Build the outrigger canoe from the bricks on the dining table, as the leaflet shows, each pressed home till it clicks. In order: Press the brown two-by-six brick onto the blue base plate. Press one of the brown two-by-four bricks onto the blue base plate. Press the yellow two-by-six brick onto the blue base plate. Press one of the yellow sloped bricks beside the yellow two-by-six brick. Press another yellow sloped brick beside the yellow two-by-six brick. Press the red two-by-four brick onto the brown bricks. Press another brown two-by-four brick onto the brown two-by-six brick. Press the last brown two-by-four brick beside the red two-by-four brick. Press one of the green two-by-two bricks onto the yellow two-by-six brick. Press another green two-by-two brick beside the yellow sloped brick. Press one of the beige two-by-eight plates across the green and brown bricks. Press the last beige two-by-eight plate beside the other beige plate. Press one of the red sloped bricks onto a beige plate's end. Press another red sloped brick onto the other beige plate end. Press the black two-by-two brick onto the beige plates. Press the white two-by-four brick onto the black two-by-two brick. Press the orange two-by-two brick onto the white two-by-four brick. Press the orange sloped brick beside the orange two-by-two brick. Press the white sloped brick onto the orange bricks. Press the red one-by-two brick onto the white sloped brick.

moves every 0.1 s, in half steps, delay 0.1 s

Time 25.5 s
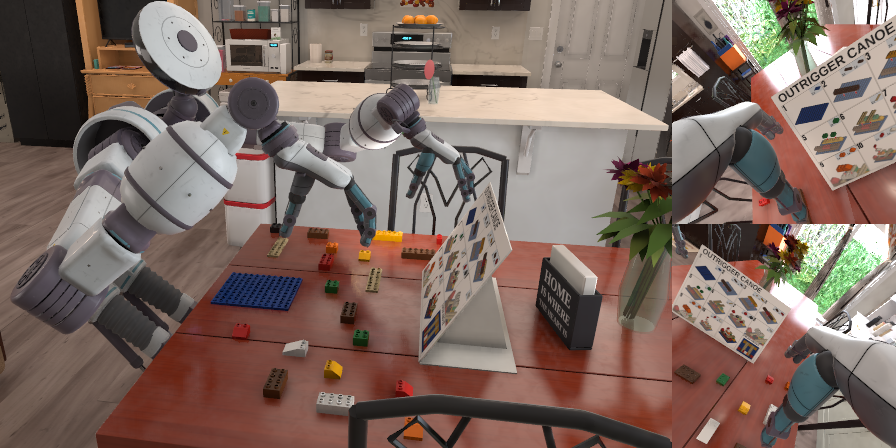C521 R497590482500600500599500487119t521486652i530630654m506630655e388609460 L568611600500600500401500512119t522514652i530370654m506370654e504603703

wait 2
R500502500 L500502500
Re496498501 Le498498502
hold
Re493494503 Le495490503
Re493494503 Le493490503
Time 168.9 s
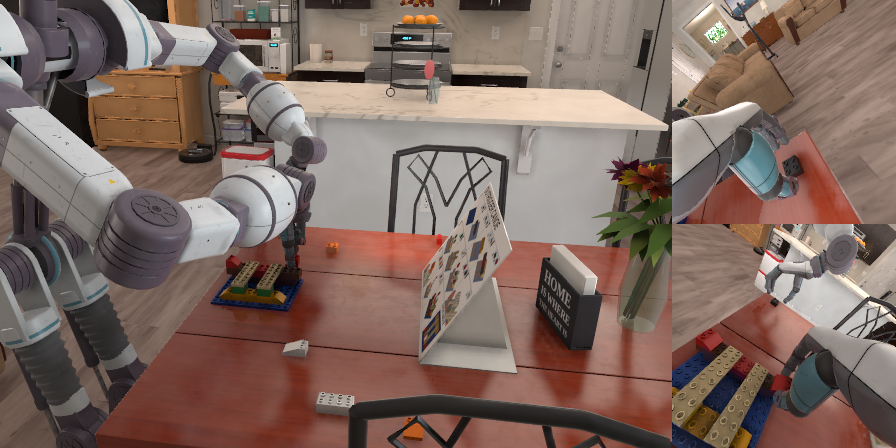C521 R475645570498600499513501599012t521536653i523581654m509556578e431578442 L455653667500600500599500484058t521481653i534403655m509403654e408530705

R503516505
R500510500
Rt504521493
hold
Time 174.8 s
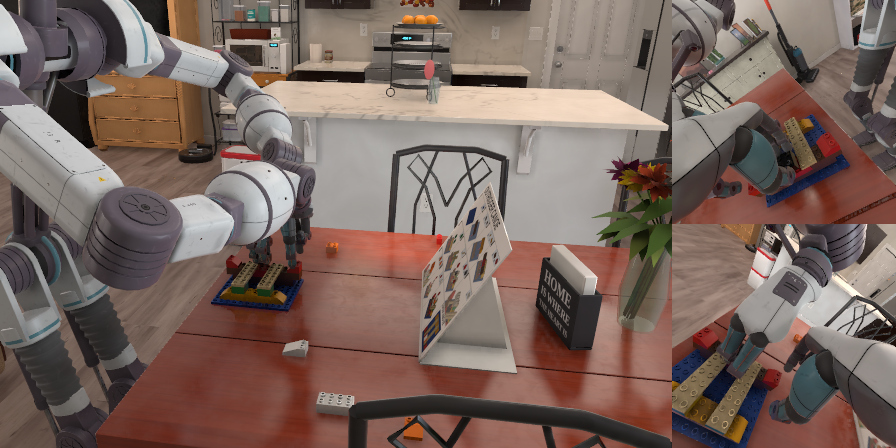C521 R478640565500600500518500598036t522518654i521597654m509554593e429576437 L457644577500600500516500599026t522466653i534420655m510420654e419549696

hold
Rt500499500i500502501m500500501
Rt500493501i502511502m499501514
Rt500481501i505522501m498512538 Lt503474492
Rt500475500i507526499m499547556
Rt500476497i507521497m501572545
Rt500485497i508512498m502553523
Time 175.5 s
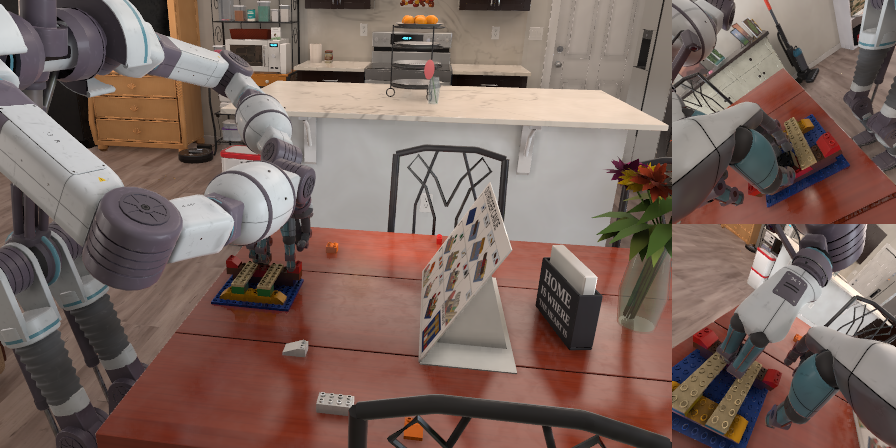C521 R478640565500600500518500598071t521501655i526618656m507567632e429576437 L457644577500600500516500599026t522466653i534420655m510420654e419549696

Rm502530502
Rm501513500
Rm500509500
Rm500505500
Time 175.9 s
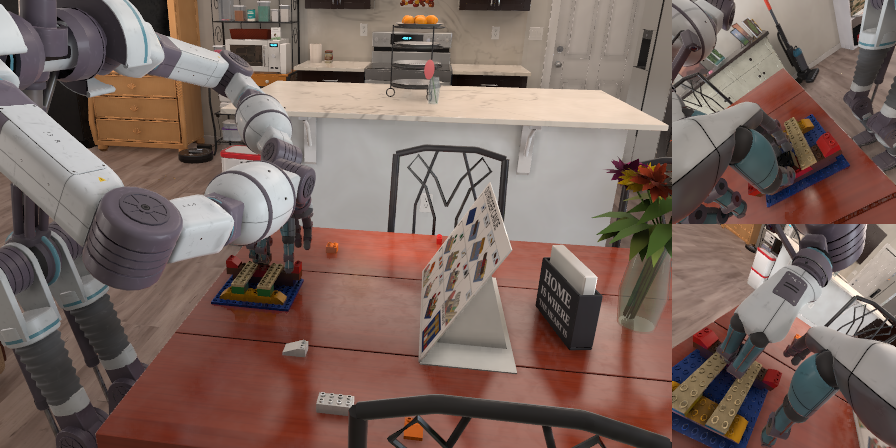C521 R478640565500600500518500598119t521486652i533630654m509625654e429576437 L457644577500600500516500599026t522466653i534420655m510420654e419549696

R502500490t500503501i500494501m500493500 L500502500
R507500473t500507502i500490501m500489500 L498508502500498498500
R515500440t500510502i500488501m500488500 L498512502499498496500
R522500404t500511501i500489500m500490500 L498510500
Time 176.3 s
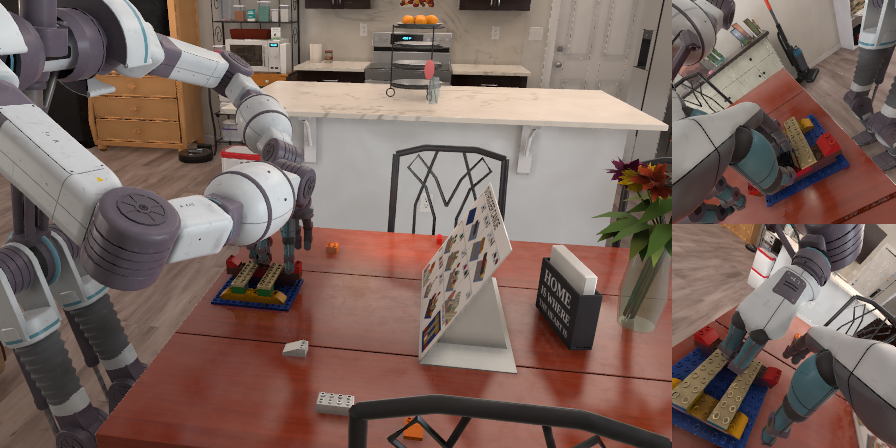C521 R479640563500600500518500598114t521489653i534624655m509623655e428576436 L457645577500600500516500599026t522466653i534420655m510420654e419549696

R527500375t500510500i500490500m500490500e460474419 L500506498
R532500360t500509499i500490500m500489500e457470417 L501506496
R535500356t500509499i500490500m500489500 L501508496e509502494
R535500356t500509500i500489500m500489500 L501508496
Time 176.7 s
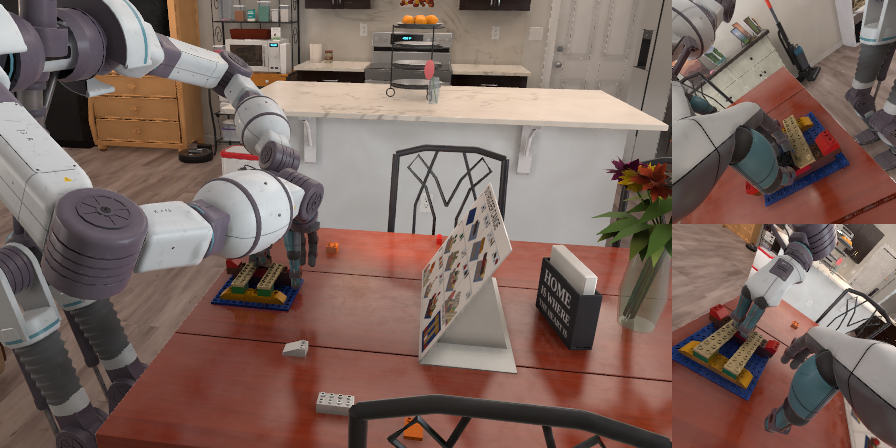C521 R483640540501600501518499598087t522502654i533610655m509610655e421571421 L457647577502600499515500599026t522466653i534420655m510420654e418550696

R535500356498498502500t500510500i500490500m500495500 L503506496502500500500
R535500354t500511500i500496500m500495500 L500512498
R533504354t500501500i500499500e456480451 L498516500506500499500
R535506354t500512499i500493499m500490498e459480456 L498520498511500498500
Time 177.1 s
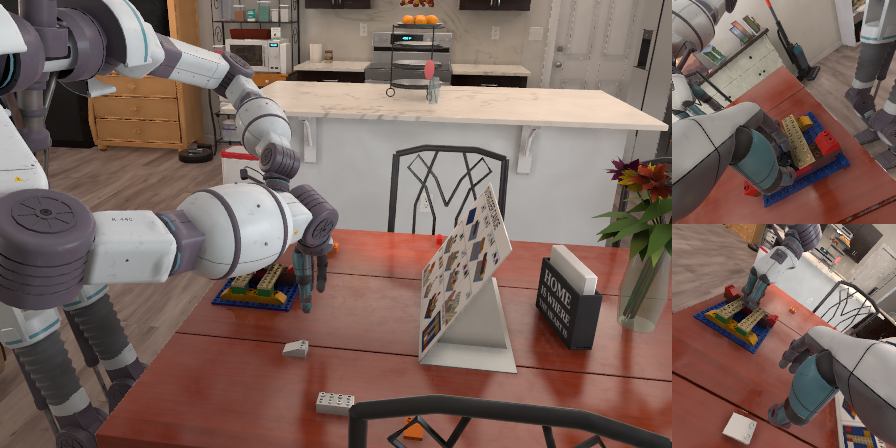C521 R490640510500600500517500599064t522514653i533598655m509600655e410567408 L457648577501600500515499599026t522466653i534420655m510420654e420550696

R535512356t499500500i500498500m500498500e466484463 L500520502504500499500
R535520356t500502500i500499500m500499500e471494472 L500520508487500502500
R534528360t500498500i500503500m500504501e475498481 L500516512483500503500t503471491i498513496m499512495
R535534366m500502500e484502489 L501508506498500500500t503470490
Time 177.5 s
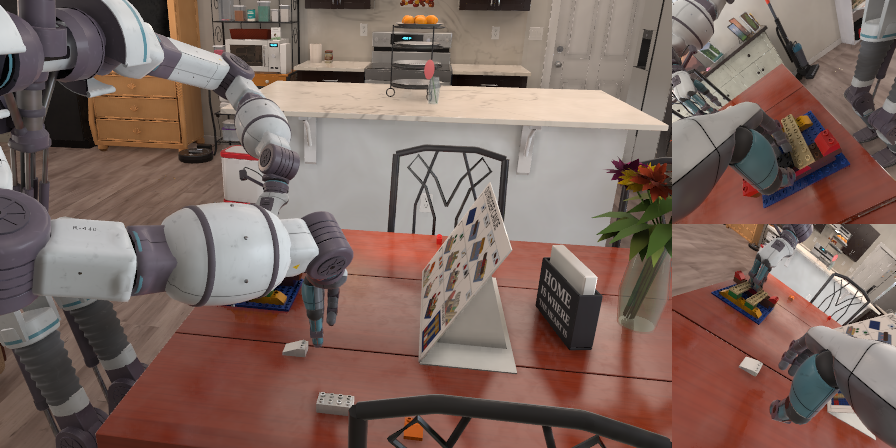C521 R495641484500600500517500599055t521520653i533595654m509595654e402565400 L456648576502600502515498599026t521467653i534422654m509421654e420550696

R529542387 L500504500509500498500t503470490i498515495m499514494
R521550420 Lt504468490i497516495m498516494
R512538456 Lt504467489i497516495
R505522485 L500504502
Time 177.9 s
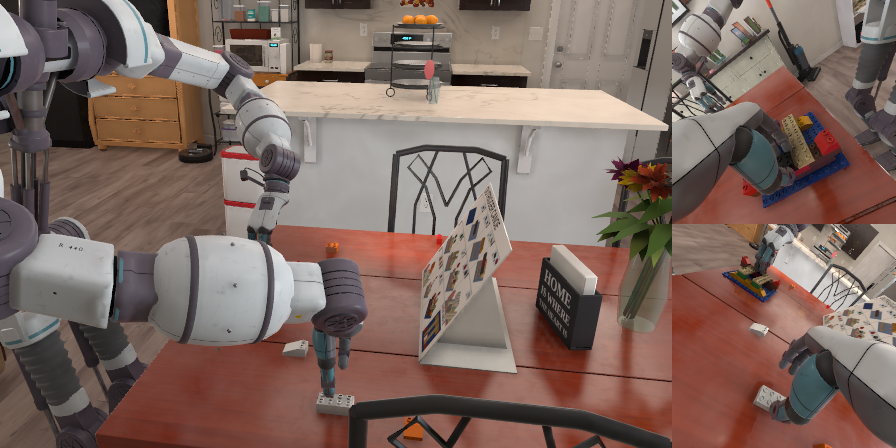C521 R501650457500600501517499599058t521518653i533597654m509597654e400567399 L456648577501600500515500599026t521466653i534421654m509420654e420550696

Lt504469490m500514494
R502502502 Lt504470490i498515496m500514494
hold
R500502500 Lt504471491i499514496
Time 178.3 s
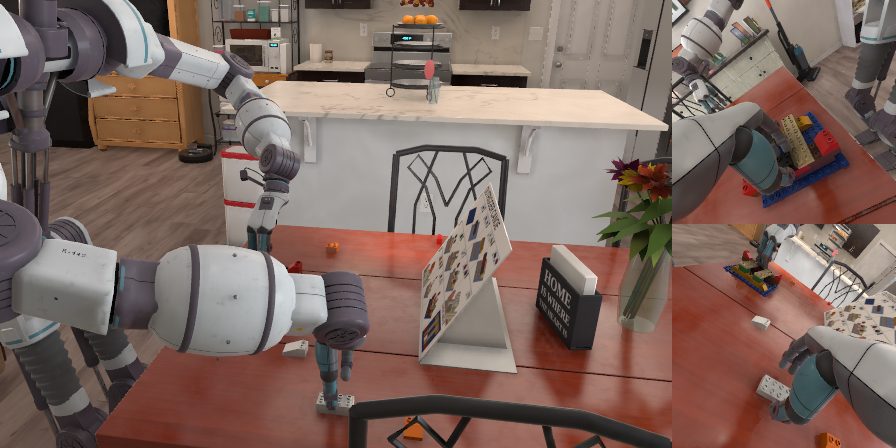C521 R502653455500600500517500599058t521518653i534597654m509597654e400568400 L456648577501600499515500599025t521466653i533421654m509420654e420550696

Lt503472492i499513496m499513495
Lt503474492i499512496m499512495
hold
Lt503475492m499511495
Lm499512495
Lt503473492i498513496
Lt503471491m499513495
Li498514496
hold
R500508500t500504500i500497500m500497500
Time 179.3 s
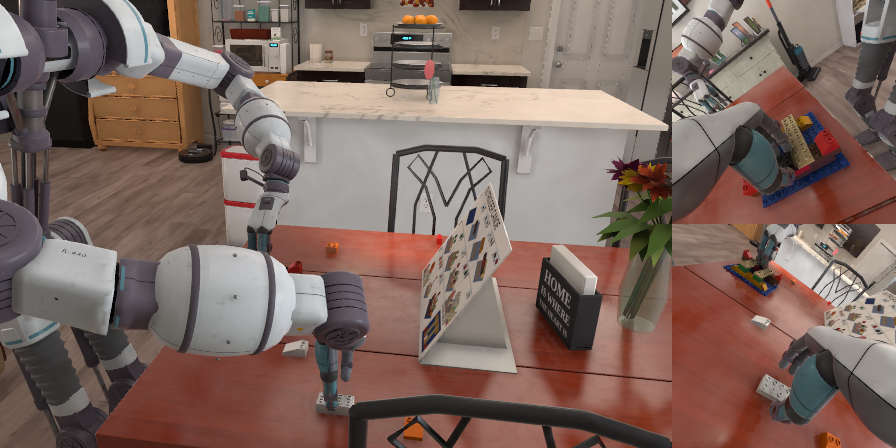C521 R502653455500600500517500599058t521518653i534597654m509597654e400568400 L456648577501600499515500599026t521466653i534421654m509420654e420550696

R498524500t500507500i500493500m500493500
R498536500t500510500i500490500m500490500
R500534500t500511500i500489500m500489500
R502524500t500510500i500489500m500489500
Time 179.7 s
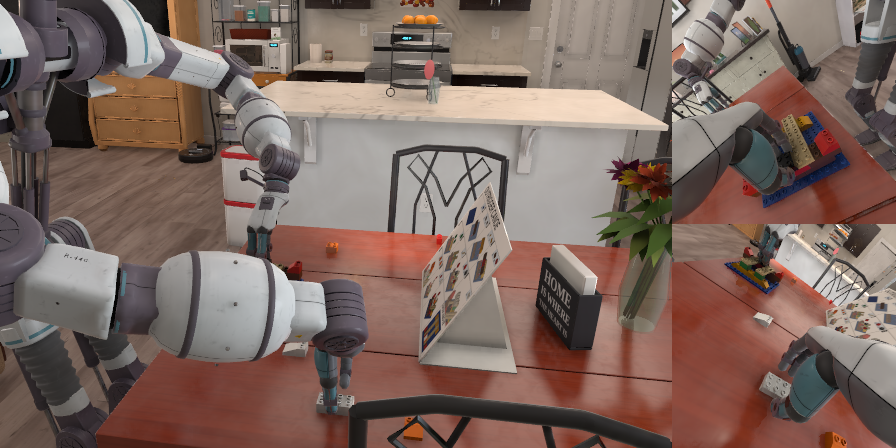C521 R501657455500600500517500599046t521524653i534591654m509591654e400570401 L456648577501600499515500599026t521466653i534421654m509420654e420550696

R500512500498500500500t500509500i500490500m500495500
R500504500t500503500i500496500m500495500
Rt500504499m500497499
Rt502518494i499492497m500491496
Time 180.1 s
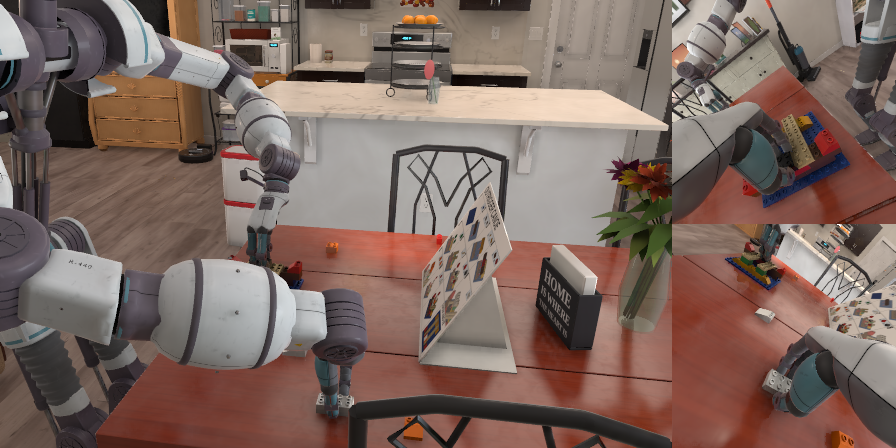C521 R502660455500600499517501599029t521532654i534581655m509582655e400571402 L456648577501600499515500599026t521466653i534421654m509420654e419550696

Rt504532489i498486495m499485494
Rt504535487i498484494m499484493
Rt504535487i498482494m499482493
Lt503472492i498513496
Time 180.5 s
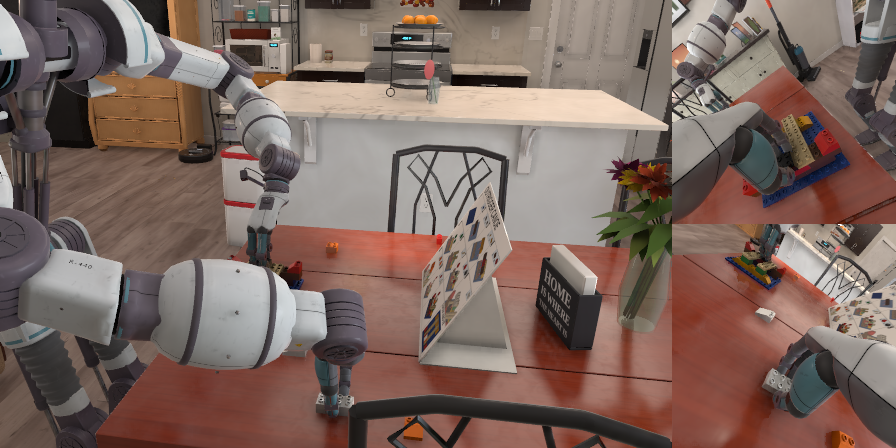C521 R502660455500600499517501599025t522535652i534581654m509581654e400571402 L456648577501600499515500599026t521466653i534421654m509420654e419550696

R499494504 Lt502479494i498510497m500510496
R493468517e498480487 L502502502t501493499i500503499m500503499
R485440538e496468479 Lt500501500i500499500m500499500
R472424574t503533488i497483495m498483493e494466479
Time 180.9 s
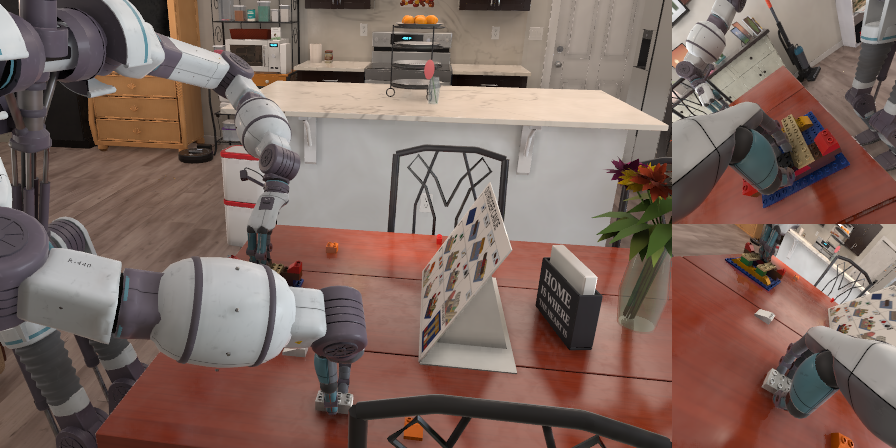C521 R501658456500600499517501599025t522535653i534580654m510581654e400570401 L456648577501600499515500599026t521467653i534421654m509420654e420550696

R457430608e497478485 L500500502i500499500m500499500
R449442633t503531489e503486494 L500490502t500500499i500499500
R446454638e511492504 L502476502t500502500i500497500m500497500
R445468640t503530490i498484495m500484494e520500514 L514462515t500506500i500492500m500492500
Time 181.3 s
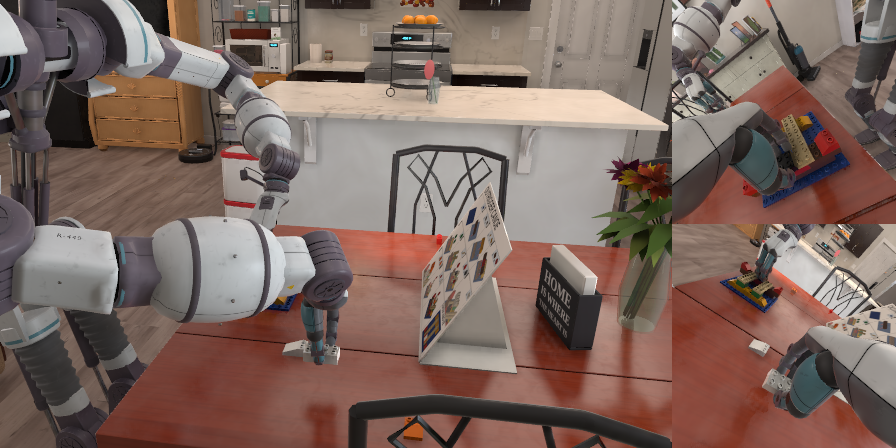C521 R494644476500600498517502599025t522535653i534581654m508580654e399565398 L456648577501600500515500599030t521469653i534419655m509418655e419550696

R443482640e526510523 L527458531t500509500i500489500m500490500
R443494642m499485494e533518533 L549464564t501510500i500489500m500489500
R445496642t503529490i498485495e537520540 L573470589t501508500i500491500m500492500
R445500642e540524548 L589488610500500502500
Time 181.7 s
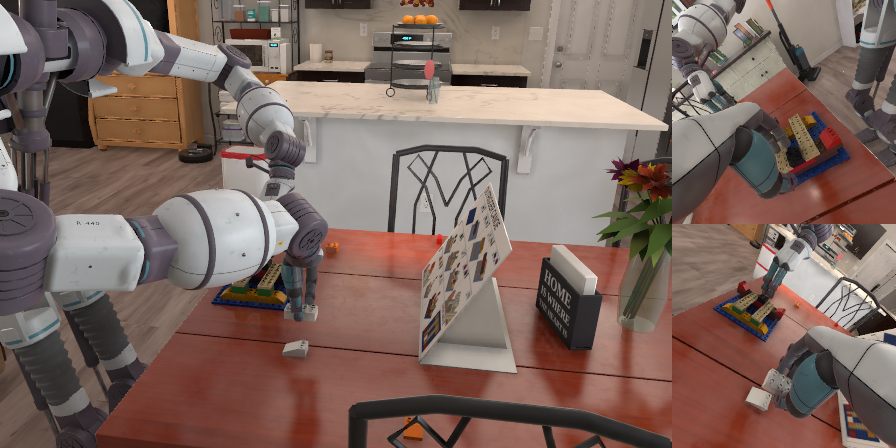C521 R483640504500600498517502599025t522535653i534581654m509581654e404566402 L462640583502600500515500599049t521477653i534408655m509408655e417543699

R445502642e543530555 L594506617
R447500641502500500500e546530561 L596520620502500502500
R443502642e546534570 L594530617
R443500640e547538578 L591538613
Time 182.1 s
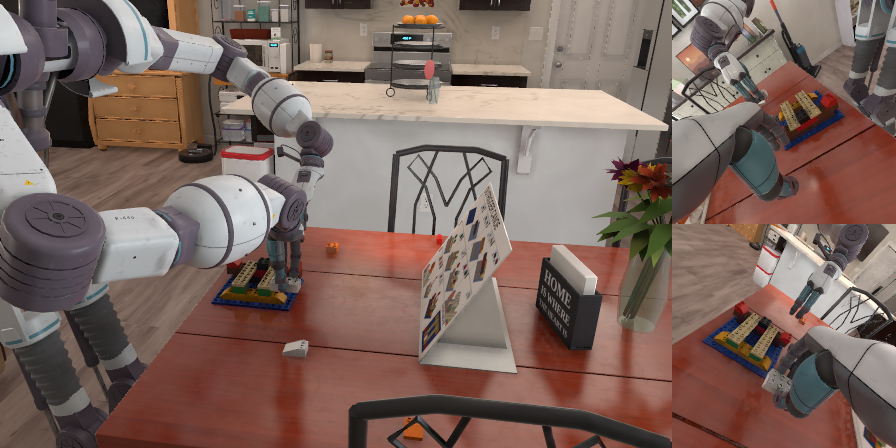C521 R473640533499600499517502599025t522535653i534581654m509580654e414571413 L480639606501600499515501599058t522481653i534403655m509403655e415537701

R445498640e543540585 L585546603
R448500635e540540589 L563554579502500500500
R452500625e534536588 L541554550
R462506593e522532569 L518540524
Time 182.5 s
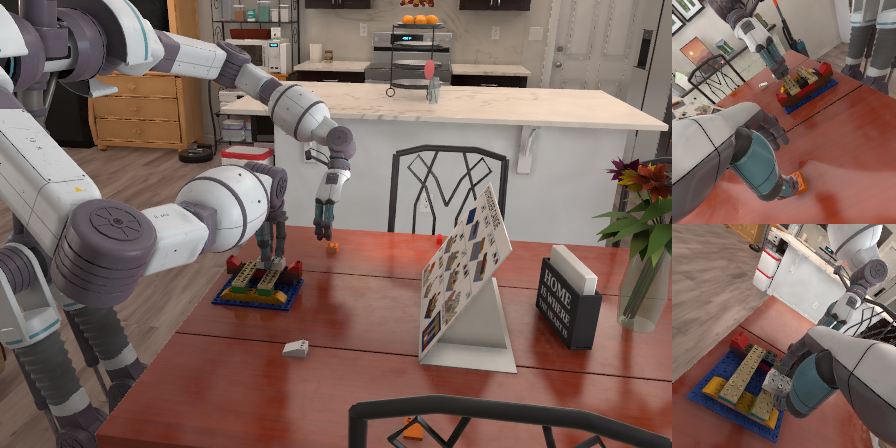C521 R462640562499600499517501599025t522535653i534581654m509580654e423578430 L497648626500600499515501599058t522481653i534403655m509403655e418543698

R475510558502500498500e510524545 L505518507
R487510526
R495508507
R500504500
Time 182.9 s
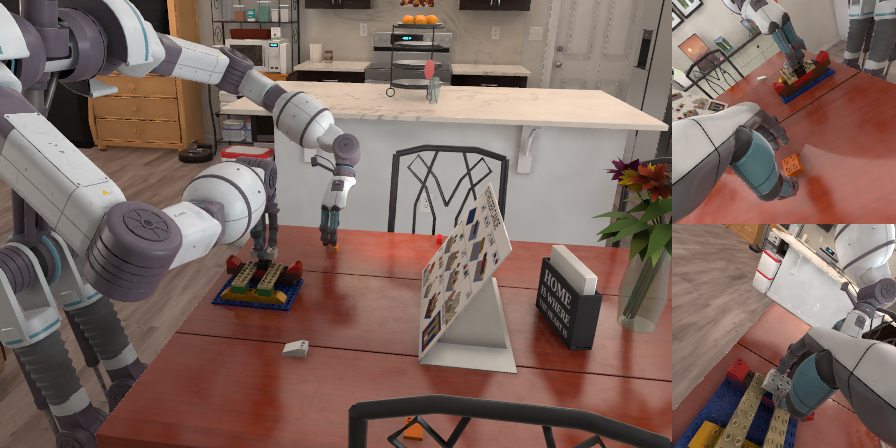C521 R456642576499600499517501599025t522535653i534581654m509580654e427583441 L499653630500600499515501599058t522481653i534403655m509403655e420546697

L500502500
hold
hold
hold
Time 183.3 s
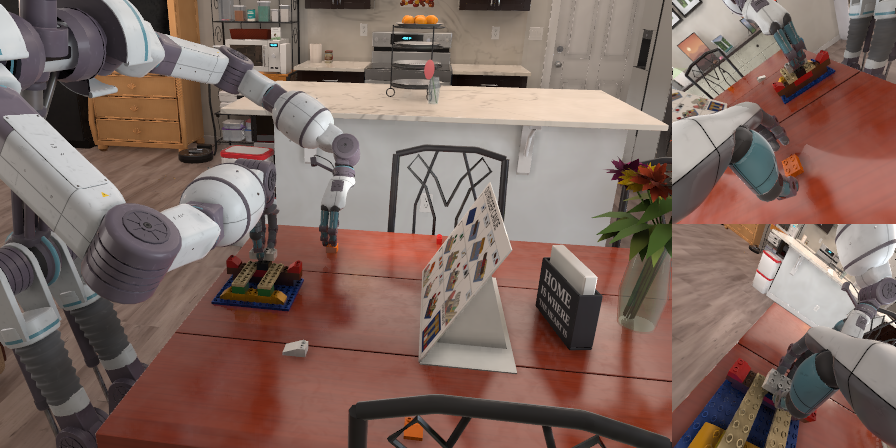C521 R456642576500600500517500599025t522535653i534581654m509580654e426584441 L499653630500600500515500599058t522481653i534403655m509403655e420546697

hold
hold
L500500498
hold
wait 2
